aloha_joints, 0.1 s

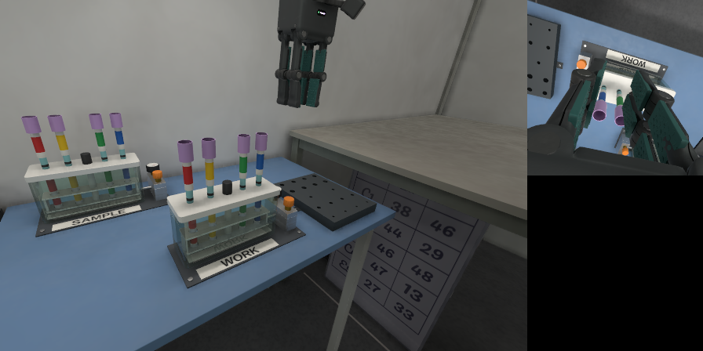R joints 158 27 48 103 -34 -83 48, 599 -80 1210, 0 1 -100, -2 100 1, 31. Torso joints 485. Camera 272 218 1244, 74 -53 -40, -56 -83 6
[2.762, 0.466, 0.846, 1.790, -0.585, -1.452, 0.837, 0.28, 0.485]

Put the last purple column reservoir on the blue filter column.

done
